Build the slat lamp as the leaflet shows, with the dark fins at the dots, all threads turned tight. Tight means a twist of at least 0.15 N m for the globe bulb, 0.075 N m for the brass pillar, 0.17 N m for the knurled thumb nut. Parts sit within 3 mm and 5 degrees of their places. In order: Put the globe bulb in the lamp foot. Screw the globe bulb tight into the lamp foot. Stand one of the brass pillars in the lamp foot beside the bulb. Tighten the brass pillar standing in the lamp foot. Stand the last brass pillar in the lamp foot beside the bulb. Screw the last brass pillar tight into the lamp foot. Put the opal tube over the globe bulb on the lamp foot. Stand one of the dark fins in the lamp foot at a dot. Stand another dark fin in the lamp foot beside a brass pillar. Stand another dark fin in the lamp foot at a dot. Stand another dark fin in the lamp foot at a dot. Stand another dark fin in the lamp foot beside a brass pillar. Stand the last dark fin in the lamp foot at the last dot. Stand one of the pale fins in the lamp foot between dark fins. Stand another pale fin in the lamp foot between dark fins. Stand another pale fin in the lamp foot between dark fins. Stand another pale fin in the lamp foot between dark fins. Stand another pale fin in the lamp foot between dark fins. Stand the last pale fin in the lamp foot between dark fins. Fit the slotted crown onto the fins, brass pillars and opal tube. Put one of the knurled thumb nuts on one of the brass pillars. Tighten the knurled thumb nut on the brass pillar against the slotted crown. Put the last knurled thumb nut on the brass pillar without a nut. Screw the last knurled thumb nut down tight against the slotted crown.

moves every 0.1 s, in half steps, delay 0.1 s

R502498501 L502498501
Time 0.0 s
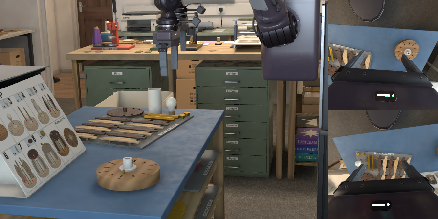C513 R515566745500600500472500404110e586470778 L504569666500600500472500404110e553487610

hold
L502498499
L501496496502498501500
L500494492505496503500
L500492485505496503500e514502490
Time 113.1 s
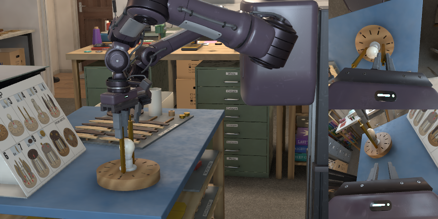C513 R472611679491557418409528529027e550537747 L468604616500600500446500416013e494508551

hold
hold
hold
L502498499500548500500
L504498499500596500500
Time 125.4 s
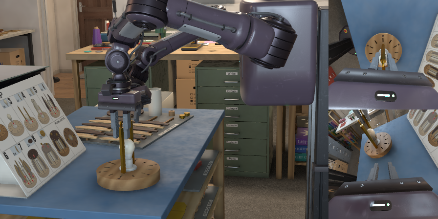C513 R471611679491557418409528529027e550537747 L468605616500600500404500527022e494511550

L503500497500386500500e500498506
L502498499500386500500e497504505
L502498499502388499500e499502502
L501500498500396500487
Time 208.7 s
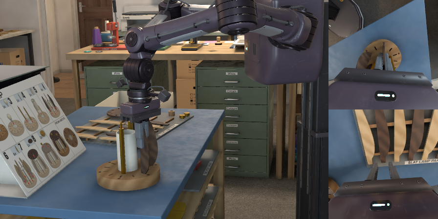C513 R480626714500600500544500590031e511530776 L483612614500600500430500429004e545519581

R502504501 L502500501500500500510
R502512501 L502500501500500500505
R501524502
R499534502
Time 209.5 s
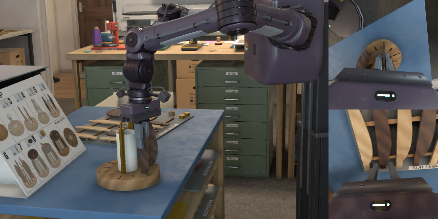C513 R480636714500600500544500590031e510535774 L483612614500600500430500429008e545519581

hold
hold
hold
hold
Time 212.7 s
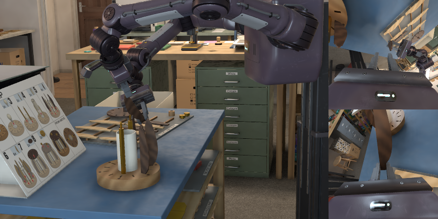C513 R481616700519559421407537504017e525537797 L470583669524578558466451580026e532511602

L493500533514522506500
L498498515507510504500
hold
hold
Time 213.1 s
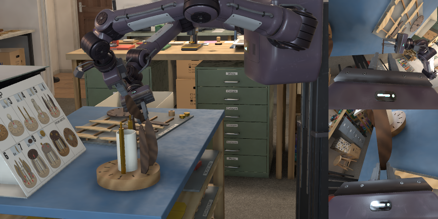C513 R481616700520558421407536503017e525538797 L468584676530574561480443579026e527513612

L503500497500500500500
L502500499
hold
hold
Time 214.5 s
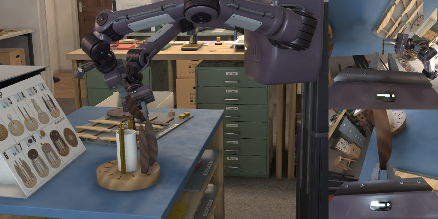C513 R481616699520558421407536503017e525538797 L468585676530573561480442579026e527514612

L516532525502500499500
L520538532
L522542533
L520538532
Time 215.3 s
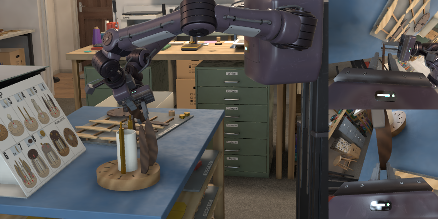C513 R481616700520558421407536503017e525538797 L474598687531572562480442579026e525522612

hold
L503498497
hold
hold
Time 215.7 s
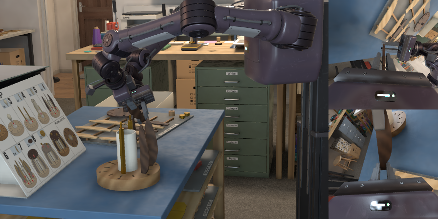C513 R481616699520558421407536503017e525538797 L474599687531572562480441578008e525523612

hold
hold
R502498499500500500514
hold
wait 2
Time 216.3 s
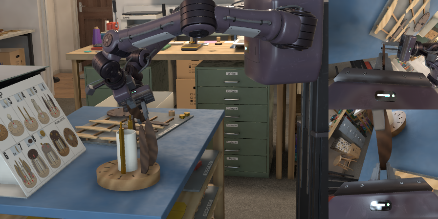C513 R481616700520558421407536503019e525538797 L474599687531572562480441578004e525523612

hold
R503498497
R504498499
R502494501
R500490508 L503498497501500502500
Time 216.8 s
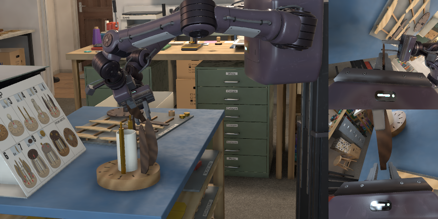C513 R481616700520558421407536503031e525538797 L474599687531572562480441578004e525523612

R497484520502502499500 L501496489500502508500
R499482532505504496500 L495492476501504516500
R502486537513512488500e509480510 L487488456501508533500
R506496536523522479500 L482486439503512545500
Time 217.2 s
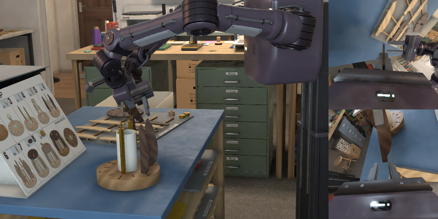C513 R480613705519560422408538507031e527536800 L472598684525575561488439579004e526522609

R512506534533532471500 L478482425501514554500
R515514531538538468500 L475482422497516559500e545466439
R515518531541542469500 L473480422493518560500e545464449
R516520533542546471500 L474480424489520562500
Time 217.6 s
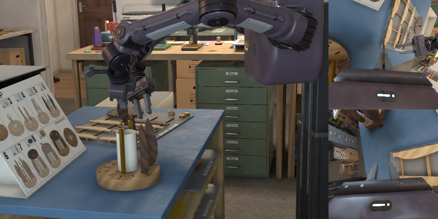C513 R482615713515574435424551541031e529532802 L467594668499581559523443579004e535515595

R516518533540548474500 L474480426486522560500e546488451
R514516533539550476500 L474478426482522558500e544506450
R515516531540552480500 L476480426478522554500e539510457
R515516531539554482500 L479488429474522547500e530510468
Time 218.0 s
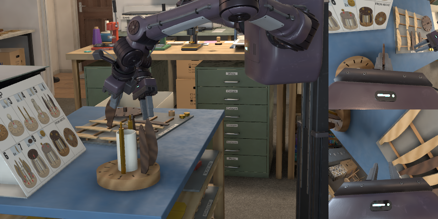C513 R485619721510589455458544579031e529530801 L460590651471581551557471577004e546511583

R514516533536558487500 L485504442468520526500e503498497
R514514533535558490500 L494522458461516501500e473488529
R515514535533560492500 L501540475456510478500e437486569
R515516535532560497500 L508552485453504460500
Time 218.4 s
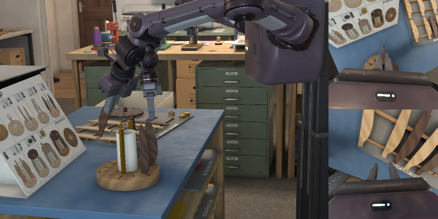C513 R488622728504598478501522598031e527528799 L458593639467588535570498571004e549511581

R513514531529554498500 L512552490454500457500e411498622
R512510528523548500500 L513542494460500462500e422520619
R511506517517534501500 L512528497471500473500e446528591
R509502508509518502500 L510514499483498486500
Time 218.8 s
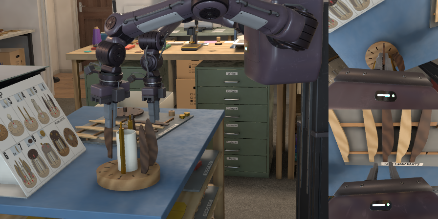C513 R490626734500600497539503592031e524528796 L459603637495600505571500570004e532510604

R506498500504506501500 L508506498494498493500
hold
hold
hold
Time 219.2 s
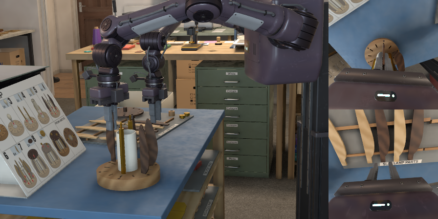C513 R491626735500600500544500590031e523528795 L460604637500600500570500571004e528513611

hold
L504498501
hold
R502500501
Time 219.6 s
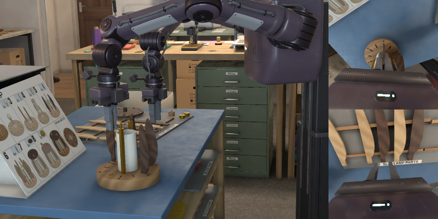C513 R491626735500600500544500590031e523528795 L460605637500600500570500571004e528513611

hold
R502498499
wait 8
L502502499
L502504499
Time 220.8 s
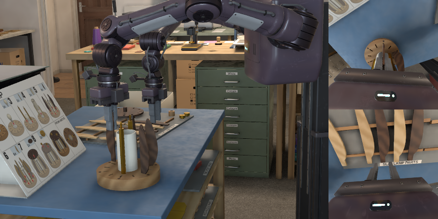C513 R491626735500600500543500590031e523528795 L460604637500600500570500571004e528513611

L504506499
L503508497
L503510497
L504510499
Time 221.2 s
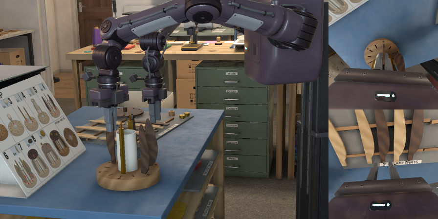C513 R491626735500600500543500590031e523528795 L460606637500600500570500571004e528513611

L504510499
L504510499
L504508499
L502508499
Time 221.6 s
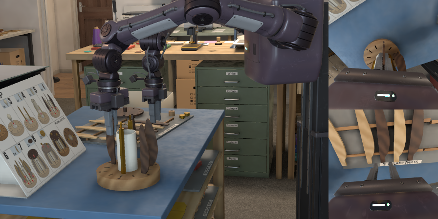C513 R491626735500600500543500590031e523528795 L460609637500600500570500571004e527515611

L502508499
L504510499
L503510497
L503508497
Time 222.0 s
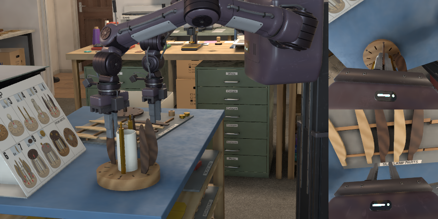C513 R491626735500600500543500590031e523528795 L460611637500600500570500571004e527516611

hold
hold
L502498499
hold
hold
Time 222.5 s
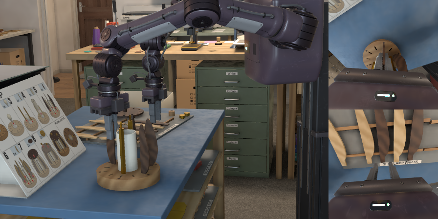C513 R491626735500600500544500590031e523528795 L460611637500600500570500571004e527516611

hold
R502504499 L504498499501500502510
R500510500 L503498497501500502505
R499524498500502500500
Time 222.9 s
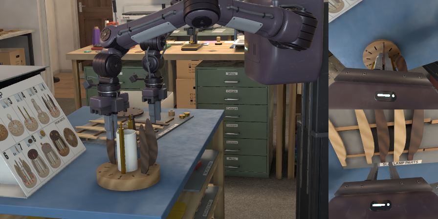C513 R491626735500600500544500590031e523529795 L460611637500600500570500571004e527516611

R499536498
R500538500
R500532500
R502522499
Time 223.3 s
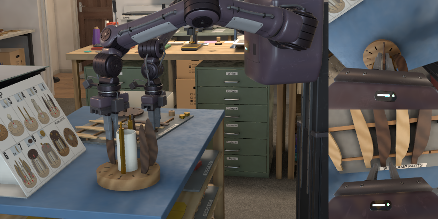C513 R490634735500600500544500590031e522532794 L459611637500600500570500571008e527516610

R502512499501500502469
hold
L504500499
R504498499
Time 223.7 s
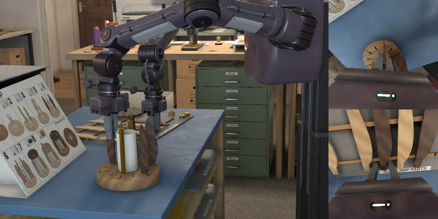C513 R490637735500600500544500590031e521533793 L459611637500600500570500571008e527516610

hold
hold
L502498501
R502492499 L499496504
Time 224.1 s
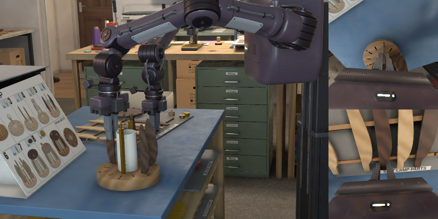C513 R490637735500600500544500590017e521533793 L459611637500600500570500571008e527516610

R501482498498498501500 L494494508
R500468494494492502500 L483484520
R500460485491484505500 L473476529
R496464472481468512500 L472472533
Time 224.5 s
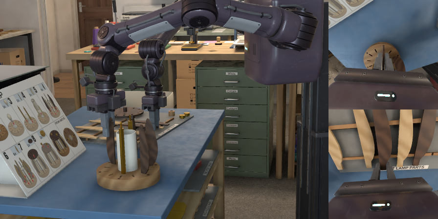C513 R490632734499600497540503591017e523532795 L456609640500600500570500571008e526517614

R492470459472450519500e534498536 L478474531501500498500
R491476448466440527500e538502537 L491472534505492494500
R491482442463436532500e540510536 L506470536510484491518
R493484440462436532500e533514528 L523464543518472484500
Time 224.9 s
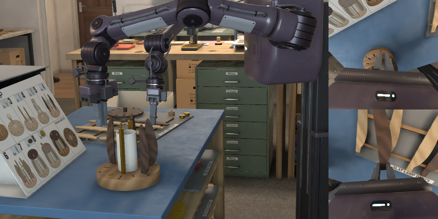C513 R488626725489596473500527596017e530531802 L452603648503600503567496574008e523517626

R494486437462434534500e525518520 L534460552524462476500e498502528
R495488439462434534500 L546462555526456469500e500496523
R498492442463434532500 L551466554527454463500e502494506
R498490442464434534500 L552468556526454461500e502494491
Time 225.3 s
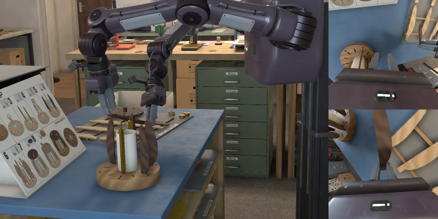C513 R486624712489580441447545572017e536535807 L459595661518595524539471587026e523517630

R500492444462434534500 L554474555524456460500e499506482
R502492449465440529500 L546478551522462462500e499514482
R502492456470452526500 L538484543520470467500e497520484
R501492468478468519500 L527490529512480478500e498516492
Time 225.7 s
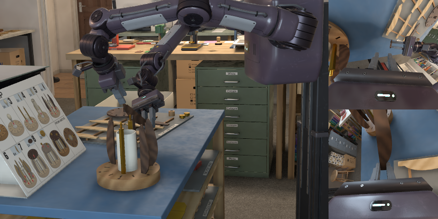C513 R486622700505560420412541525017e531538803 L468589673533582548500450586026e523516626

R501494483487482512500 L515494514507490488500e496510501
L510498505
hold
hold
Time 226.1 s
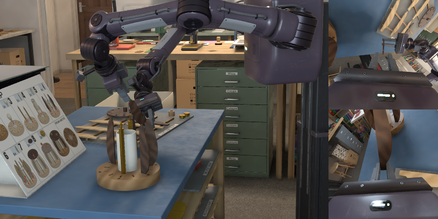C513 R486621697511554416407536511017e527539800 L470588676536576554489446584026e523518623

hold
hold
L506500498
L506502500
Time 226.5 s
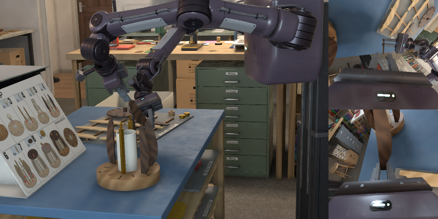C513 R485621697511554416407536511017e527539800 L470588676536576554490446584026e523518623

L509504503
L514514511
L518528518
L522538525502500499500
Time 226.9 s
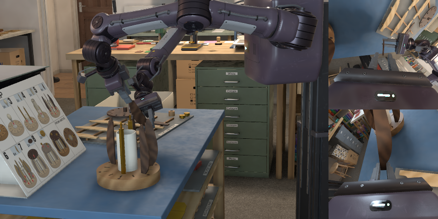C513 R486621697511554416407536511017e527539800 L471591678536576554490446584026e523519622

L526544530
L525542528
L524536524
L520528519
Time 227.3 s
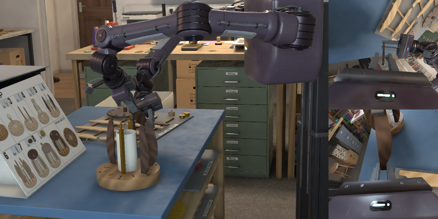C513 R485621697511554416407536511017e527539800 L476600684536576554490446583026e522526619

L514516511
L507506502500498500474
hold
hold
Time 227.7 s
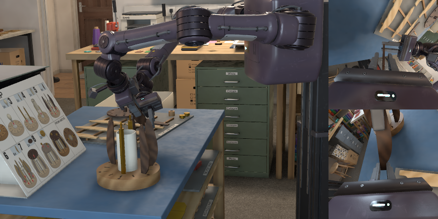C513 R485621697511554416407536511017e527539800 L477604687536576554489446583026e522530618

hold
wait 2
R502498499500500500514
hold
hold
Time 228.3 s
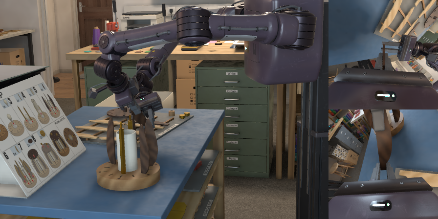C513 R485621697511554416407536511017e527540800 L477604687536576554489446583004e522530618

hold
hold
hold
hold
R503496503
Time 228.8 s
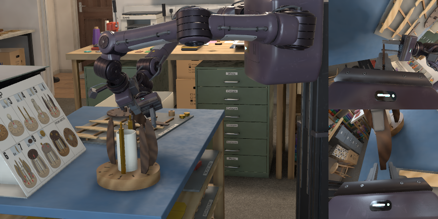C513 R485621697511554416407536511031e527539800 L477604687536576554489446583004e522530618

R501490512 L500494494501498502500
R501482525 L495488485499494504500
R501480533505502496500 L486476467497486509500
R506486540510508491500 L474460447496476514500
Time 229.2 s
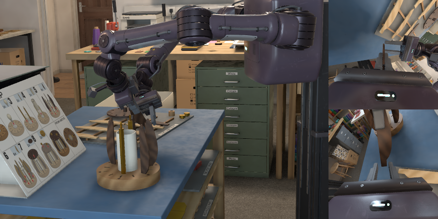C513 R485619700510554416407536511031e529538802 L476603685534577555488446583004e523529616

R510494541516514483500 L463448430494470516500
R515502544522520477500 L455444419491466519500
R516506547528524473500 L449446417490464522500
R519508549529528473500 L446450416488464522500
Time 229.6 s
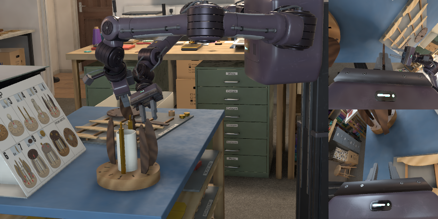C513 R486618710509562422414545526031e535535806 L468593671511583555476448582004e529526600

R518510547531530472500 L444456410487462519500
R518510547532530474500 L443464406484460517500
R517508545531532476500 L446476401482460516500
R515508545531536476500 L454486395481460514500
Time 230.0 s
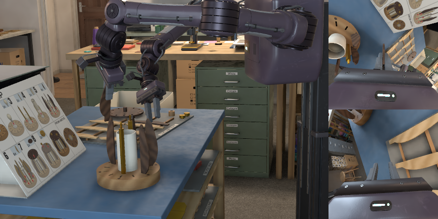C513 R490620721508577437434551554031e539533809 L455583651484588546460452578004e536522590

R517508545531536478500 L466496391482460509500
R517506543530538483500 L479508387483460505500
R517506543528540483500 L494518387483460499500
R515506545529540485500 L508528391485460492500
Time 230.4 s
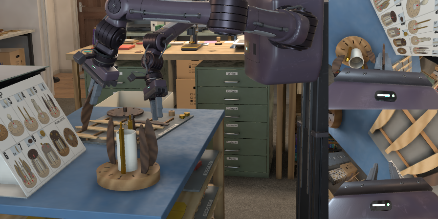C513 R493622731505589454461544581031e541532811 L447582627467591525440459569004e541520585

R515506545530540487500e494488495 L526538403487460483500e500500500
R517506545528542490500e494488495 L542550417490460474500e493494510
R517506545527544492500 L555552438492460467500e484486523
R518506547525544493500 L563554460495462462500e473482537
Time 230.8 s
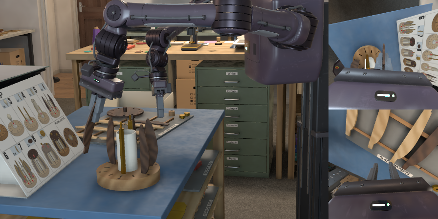C513 R496624741503596473494527596031e542530811 L452591605474596507417474550004e542520584

R516506547526544495500 L559548487496468466500e472488540
R515506545524544497500 L550536513497476476500e476494532
R516504539520538498500 L538526530498486486500e483498522
R513502531516530499500 L526514540500496494500e489500514
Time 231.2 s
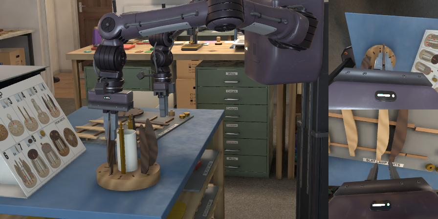C513 R499625752500600491528508596031e543530811 L464602602497600500404497528004e538517590

R510500520511520501500 L515508537501500498500
R507500508506510500500 L509504524
R503500503 L506502513
hold
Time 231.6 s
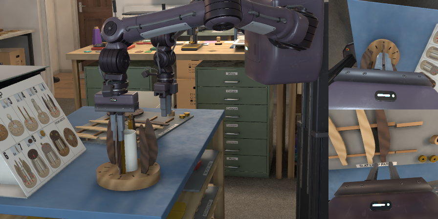C513 R501626757500600500544500590031e543530811 L467604609500600500403500526004e537517591

hold
hold
hold
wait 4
L502502499498500501500
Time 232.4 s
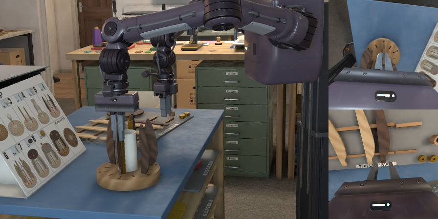C513 R501626757500600500544500590031e543530811 L467605610500600500403500526004e537517591

L502504501
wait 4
L504500499
hold
L503502497
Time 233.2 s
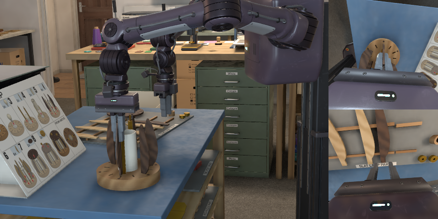C513 R501626757500600500544500590031e543530811 L467605610500600499403500526004e537517591

L501506498
L502510499
L504510499
L504510499
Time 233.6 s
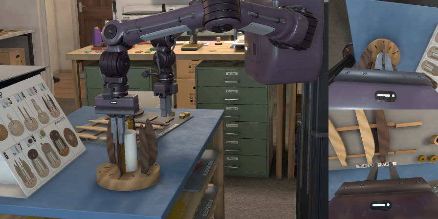C513 R501626757500600500544500590031e543530811 L467607610500600499403500526004e537518591

L504510499
L504510499
L504510499
L504510499
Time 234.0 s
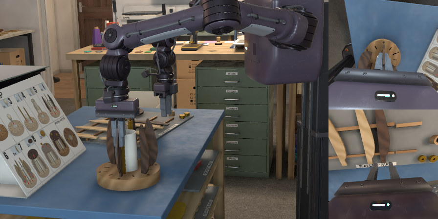C513 R501626757500600500544500590031e543530811 L467609610500600499403500526004e536519591

L502508499
L501508498
hold
L504502499
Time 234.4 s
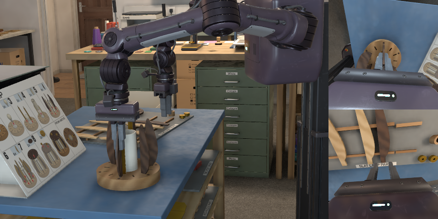C513 R501626757500600500544500590031e543530811 L467611610500600500403500526004e536521591

L504500499
hold
L504500499500500500510
R502504499 L504500499500500500505
R502510499
